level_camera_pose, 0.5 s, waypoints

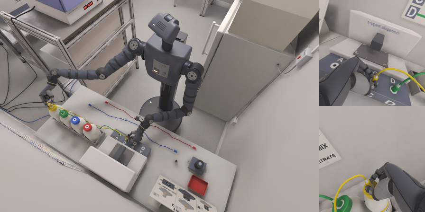R -717 1032 566, 32 60 -74, -92 1 -40, 1, tips 20 36 123, 17 60 125, 7 45 63, -10 43 56, -22 42 51. L -178 1188 377, -79 61 -3, -6 -2 100, 2, tips 17 -34 123, 16 -58 125, 7 -45 63, -10 -43 56, -22 -42 51. Base. Camera 2060, 4 87 49, 100 -5 0
R321758392532560426408501460001t500500500i500500500m500500500r500500500l500500500 L455797344421561497494498600002t500500500i500500500m500500500r500500500l500500500 B500500500

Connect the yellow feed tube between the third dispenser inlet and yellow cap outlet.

R320753391532561427408501460014t498490500i498507500m500500503r500500502l500499502 L455797344421561497494498600000t502467484i507535480
